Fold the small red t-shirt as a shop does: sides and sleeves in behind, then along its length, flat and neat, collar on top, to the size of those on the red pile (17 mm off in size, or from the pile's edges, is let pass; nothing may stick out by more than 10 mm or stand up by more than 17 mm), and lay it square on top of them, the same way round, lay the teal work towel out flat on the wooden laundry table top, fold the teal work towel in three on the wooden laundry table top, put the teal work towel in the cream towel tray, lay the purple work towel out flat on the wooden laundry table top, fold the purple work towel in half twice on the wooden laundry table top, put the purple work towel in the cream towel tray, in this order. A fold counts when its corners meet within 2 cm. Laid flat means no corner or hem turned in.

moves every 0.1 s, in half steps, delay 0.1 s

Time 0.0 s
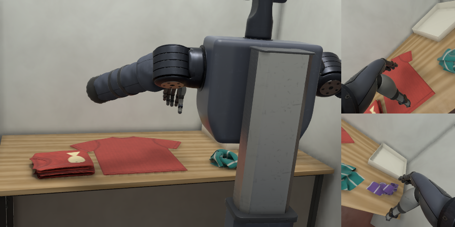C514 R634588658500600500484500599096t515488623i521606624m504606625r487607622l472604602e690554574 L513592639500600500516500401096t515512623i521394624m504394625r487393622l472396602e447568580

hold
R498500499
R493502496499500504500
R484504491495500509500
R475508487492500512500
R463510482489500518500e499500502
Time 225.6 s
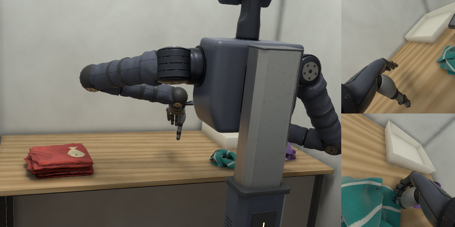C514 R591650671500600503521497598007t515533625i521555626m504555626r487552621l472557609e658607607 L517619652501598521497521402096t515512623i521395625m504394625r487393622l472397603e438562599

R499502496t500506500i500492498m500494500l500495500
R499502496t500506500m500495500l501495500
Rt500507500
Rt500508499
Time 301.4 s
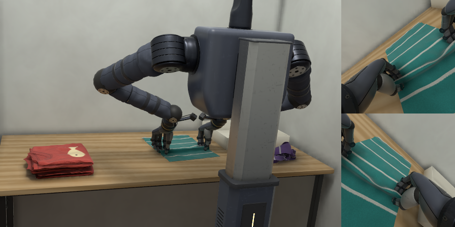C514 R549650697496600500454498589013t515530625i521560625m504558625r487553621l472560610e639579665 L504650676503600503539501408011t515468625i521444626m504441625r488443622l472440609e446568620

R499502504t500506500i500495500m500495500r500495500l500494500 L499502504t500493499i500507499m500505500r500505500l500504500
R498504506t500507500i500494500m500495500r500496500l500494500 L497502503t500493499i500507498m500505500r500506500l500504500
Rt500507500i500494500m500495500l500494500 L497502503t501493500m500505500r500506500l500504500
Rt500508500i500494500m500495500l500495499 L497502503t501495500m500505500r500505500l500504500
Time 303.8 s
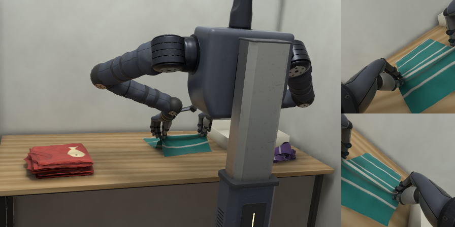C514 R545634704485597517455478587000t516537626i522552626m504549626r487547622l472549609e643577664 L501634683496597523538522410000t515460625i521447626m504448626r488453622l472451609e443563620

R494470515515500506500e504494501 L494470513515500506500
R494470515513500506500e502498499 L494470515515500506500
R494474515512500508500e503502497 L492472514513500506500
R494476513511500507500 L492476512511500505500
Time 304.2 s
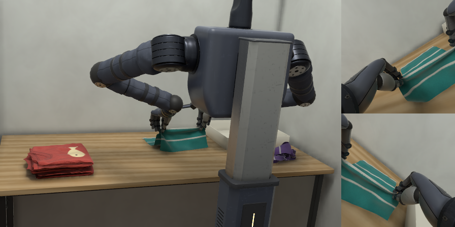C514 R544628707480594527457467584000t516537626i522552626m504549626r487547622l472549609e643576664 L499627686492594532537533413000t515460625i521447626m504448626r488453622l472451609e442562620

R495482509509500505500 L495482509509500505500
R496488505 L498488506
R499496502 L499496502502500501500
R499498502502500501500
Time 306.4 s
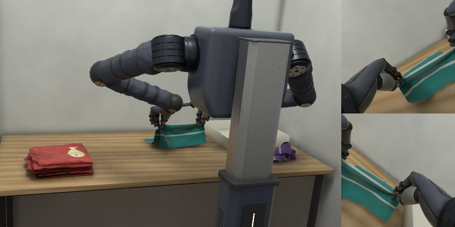C514 R543625709477592533458461582000t516538626i522552626m504549626r487547622l472549609e644577663 L499625688490592538536539415000t515460625i521447626m504448626r488453622l472451609e442562620

R502508499523500515500 L501506498526502509500
R501510498526498518500 L501510496528502510500
R501510498527498516500 L499512496528500510500
R501510498527498516500e503528472 L499510498528500510500e518526501
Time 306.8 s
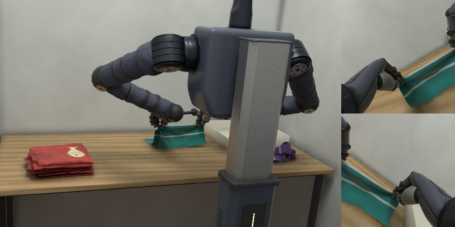C514 R543626709467581548463442572000t516538626i522552626m504549626r487547622l472549609e646584655 L498626688484581556532558425000t515460625i521447626m504448626r488453622l472451609e445569619

R502510501525498515500 L500510500528502512500
R502510501522500512500 L500508500523502508500
R501506498516500511500 L501506498517500505500
hold
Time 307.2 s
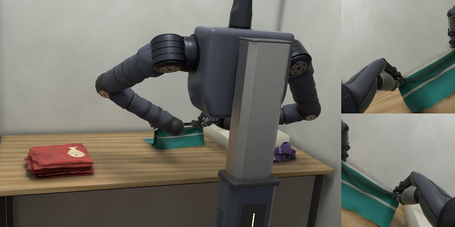C514 R543628710459568561469427561000t516538626i522552626m504549626r487547622l472549609e646589651 L498628689479568570527573437000t515460625i522447626m504448626r488453622l472451609e449573619

R500500500
hold
hold
hold
hold
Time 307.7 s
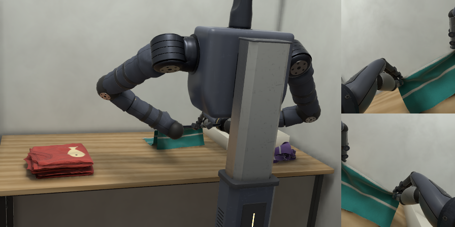C514 R543628709458567562470426560000t516538626i522552626m504549626r487547622l472549609e646589651 L498628689479567571527574439000t515460625i522447626m504448626r488453622l472451609e449573619

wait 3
R503504497 L501502498
R504508495 L504506495
R505512489 L506512487
R507514481 L507516481
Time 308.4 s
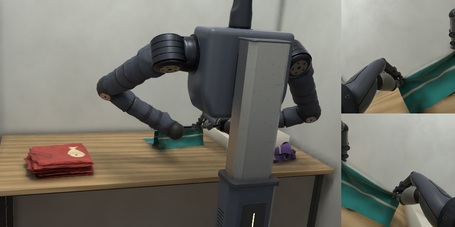C514 R543629709458567562470426560000t516538626i522552626m504549626r487547622l472549609e646589650 L499629688479567571527574439000t515460625i522447626m504448626r488453622l472451609e449574619

R511514476 L510514478
R513510475 L513510475
R514508473 L514508473e501524480
R514506473 L514506473
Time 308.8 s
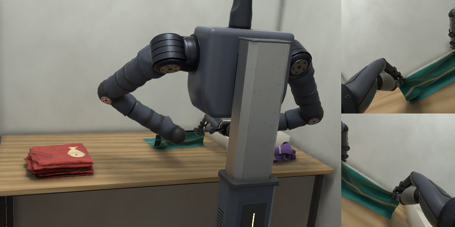C514 R545632704458567562470426560000t516538626i522552626m504549626r487547622l472549609e648590647 L501632683479567571527574439000t515460625i522447626m504448626r488453622l472451609e450577618

R512506472 L512506472
R512508472498500499500 L512508472e501520482
R513510475497500497500 L512510472496502499500e499526473
R513510475497500497500 L511510474e500520477
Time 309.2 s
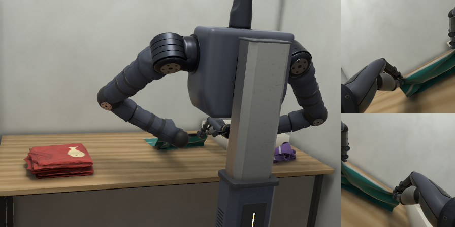C514 R548634697459568561469427561000t516538626i522552626m504549626r487547622l472549609e651591644 L504634676479568571527573438000t515460625i522447626m504448626r488453622l472451609e450583612

R511510476496500499500 L511512476496500499500
R510512480496500499500 L512512480496500499500
R508510486496500499500 L508510486496500499500
R505506491 L505506491
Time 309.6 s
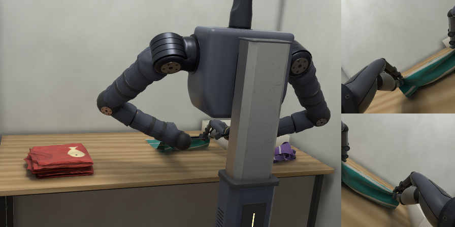C514 R551636693460570559468429563000t516538626i522552626m504549626r487547622l472549609e653590642 L506636672480570569527571436000t515460625i522447626m504448626r488453622l472451609e451586610

L502502494
R501502498
hold
hold
R503500497499500498500 L501502498499500498500
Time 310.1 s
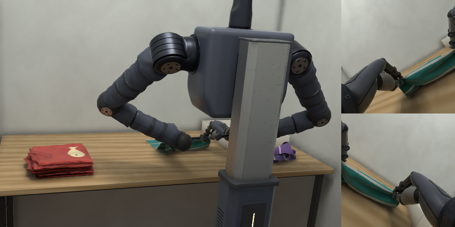C514 R551637692460570559468429563000t516538626i522552626m504549626r487547622l472549609e653590642 L507636671480570569527571435000t515460625i522447626m504448626r488453622l472451609e451586610

R504504493497500497500e503494505 L504504493497500497500
R506508485495500496500 L506508485494500498500
R509512482493500496500 L510512480492498498500
R510514478493500494500 L510514478490498497500
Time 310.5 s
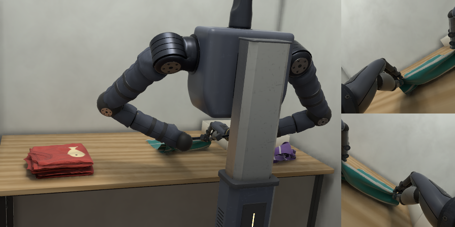C514 R552638690461573557467432565000t516538626i522552626m504549626r487547622l472549609e654590642 L507638669481572566529569433000t515460625i522447626m504448626r488453622l472451609e452587609

R511514476491502494500 L513514476490500497500
R511514474491502495500 L511514476490500497500e505506497
R511514476491500495500 L511516476490498497500e506506500
R511514476491500494500 L511516476488498497500
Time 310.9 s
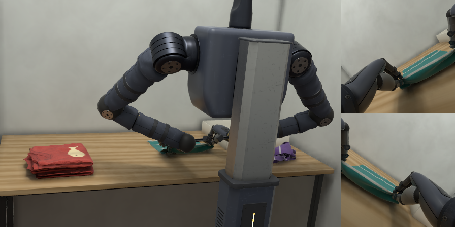C514 R554641685464577553465436569000t516538626i522552626m504549626r487547622l472549609e655590640 L510641664482577561530564429000t515460625i522447626m504448626r488453622l472451609e452589608

R513516476491500494500 L513516475488500497500
R513516475489500493500 L511514476488500497500
R511514476489502493500 L511512476489500495500
R510512478491502494500 L511512476491498495500
